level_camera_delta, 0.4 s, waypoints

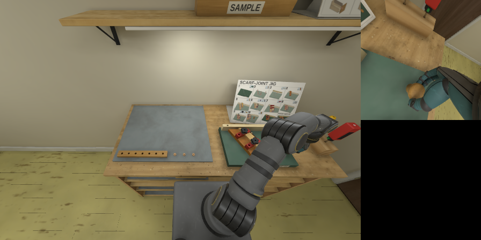R 583 593 325, -44 87 23, 77 50 -39, 33, tips 13 15 105, 20 61 105, 6 61 105. Base. Head 0 49. Camera 1544, 0 75 66, 100 0 0

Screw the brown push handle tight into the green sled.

R495501499500631500486t501518496i499491498m500493498 B500500500
